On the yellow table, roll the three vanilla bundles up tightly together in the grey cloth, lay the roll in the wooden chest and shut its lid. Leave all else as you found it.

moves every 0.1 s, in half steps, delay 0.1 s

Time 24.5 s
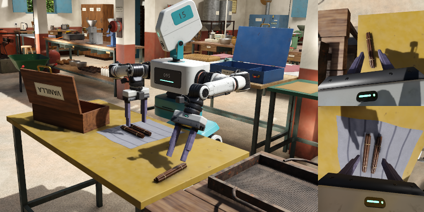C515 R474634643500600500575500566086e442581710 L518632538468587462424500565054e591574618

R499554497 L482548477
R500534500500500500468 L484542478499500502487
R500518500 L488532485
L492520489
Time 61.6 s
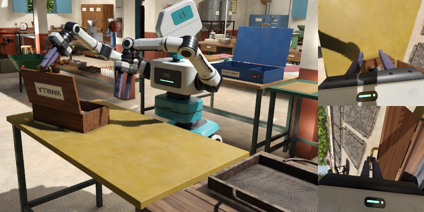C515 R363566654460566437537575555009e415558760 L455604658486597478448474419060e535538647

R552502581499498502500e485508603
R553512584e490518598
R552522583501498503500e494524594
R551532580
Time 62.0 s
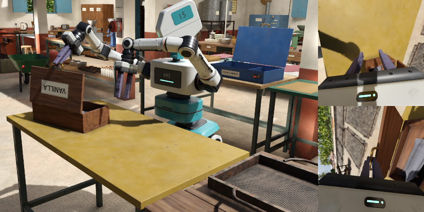C515 R375566672459564435535577553009e413562782 L455604658486597478448474419060e535538647

R549540579502500501500
R546548576501500503500
R543556569499500502500
R540564566
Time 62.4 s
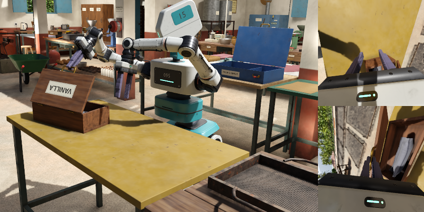C515 R387577690457561434533579551009e415571801 L455604658486597478448474419060e535538647

R537570560500498500500
R533576553499500502500
R529582549497500501500
R524586541
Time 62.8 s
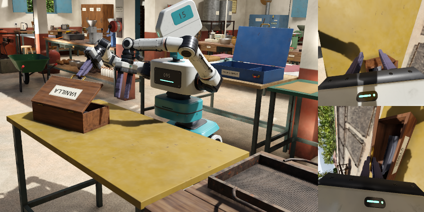C515 R395594702457559432532580550009e421582817 L455604658486597478448474419060e535538647

R518590534498500499500
R514588525497500501500
R509582518
R505562512
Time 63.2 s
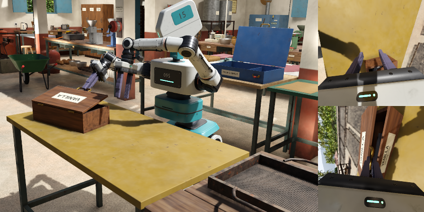C515 R398613708456558431531582549009e430589828 L455604658486597478448474419060e535538647

R503542508500502500500
R500528504
R500520504501500498515e506508505
R501512503e504510502 Le502494505
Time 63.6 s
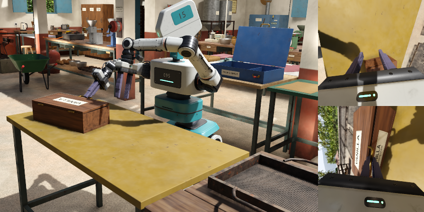C515 R399620709456557431530582548009e431591830 L455604658486597478448474419060e535538647

hold
hold
R501498503
R508484515
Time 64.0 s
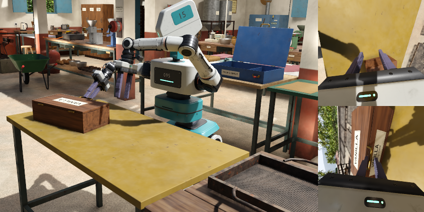C515 R399621709456558431531582549024e432591830 L455604658486597478448474419060e535537648

R516468531
R515448528507500495500
R510430516516500490540
R505422507521500486540
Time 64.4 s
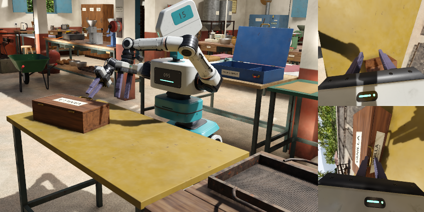C515 R402612715457561433533579552024e432591830 L455604658486597478448474419060e535537648

R503422504523500485540
R502428501520500488540
R503442499516500490540
R502468501510500494522
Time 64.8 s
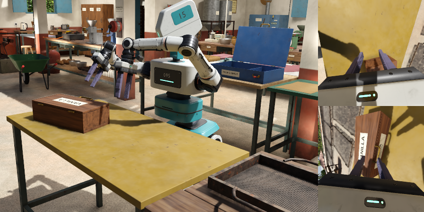C515 R403596715464575444540566563068e421581818 L455604658486597478448474419060e535537648

hold
R500498500
R500500500
hold
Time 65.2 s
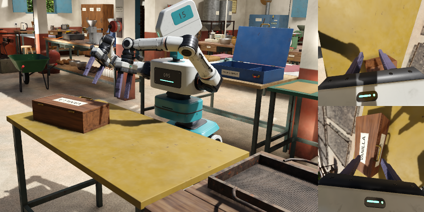C515 R403593716466577446541564565080e421580816 L455604658486597478448474419060e535537648

hold
hold
hold
hold
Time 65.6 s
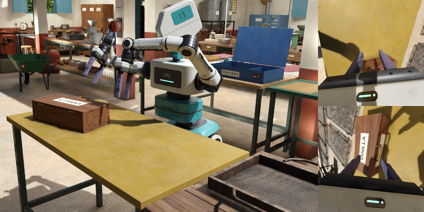C515 R403593716466577446541564565080e421580816 L455604658486597478448474419060e535537648

hold
hold
hold
hold
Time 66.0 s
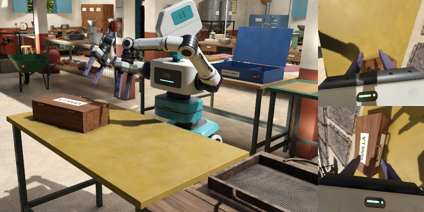C515 R403593716466577446541564565080e421580816 L455604658486597478448474419060e535537648

done
